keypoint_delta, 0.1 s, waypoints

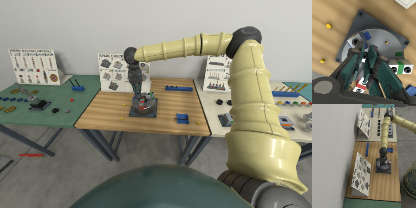R -122 437 554, 0 100 1, 99 0 16, 11. Base. Head -15 45. Camera 1426, 0 71 71, 100 0 0

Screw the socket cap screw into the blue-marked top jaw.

R500500501510500481491500516 B500500500 E505498
